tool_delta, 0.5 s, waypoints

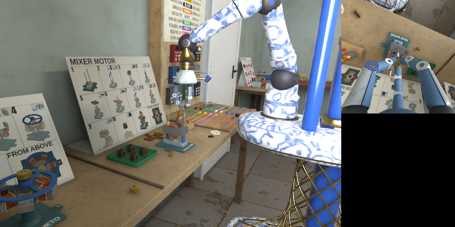R 67 218 1017, 0 100 0, -65 0 -76, 9, tips 0 -12 146, 10 6 146, -12 7 146. Base. Camera 412, 1 25 97, 100 -3 0

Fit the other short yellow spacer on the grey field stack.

R500500510500500499491t500508495i489495494m512494493 B500500500
